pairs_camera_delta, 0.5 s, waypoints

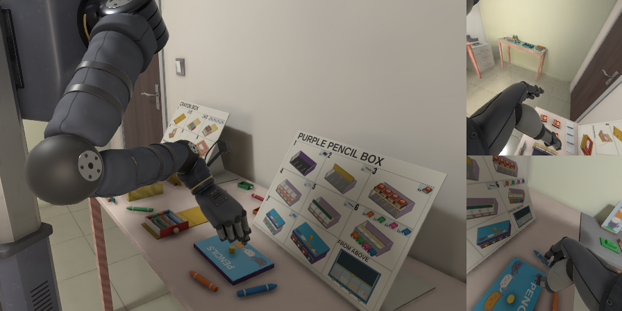R 11 185 766, 23 84 49, 64 25 -73, 14, tips 15 25 124, 15 65 125, 6 43 73, -10 40 65, -22 39 59. L -477 -257 1199, 24 44 87, 94 10 -31, 96, tips 15 12 123, 21 -106 124, 4 -106 125, -13 -107 122, -28 -104 102. Base. Camera 506, 0 -96 -29

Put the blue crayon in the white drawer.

R: position x=+52 y=+51 z=-37 rotation rx=-2.6 ry=+19.6 rz=+8.7 thumb thumb_x=+0 thumb_y=+1 thumb_z=+1 index index_x=+0 index_y=+1 index_z=+0 middle middle_x=+0 middle_y=+0 middle_z=+1 ring ring_x=+0 ring_y=+0 ring_z=+1 little little_x=+0 little_y=+0 little_z=+1 | L: position x=+0 y=+0 z=+0 | base forward=+0 left=+0 turn_left=+0.0
